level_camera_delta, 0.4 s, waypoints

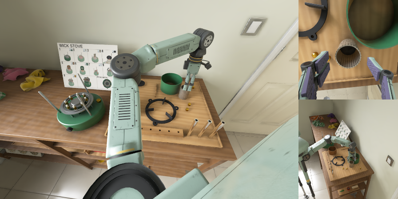R 230 389 507, 0 100 0, 23 0 97, 80. Base. Head -28 46. Camera 508, 0 72 69, 100 0 0

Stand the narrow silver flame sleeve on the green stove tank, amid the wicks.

R499533501500500500500 B500500500
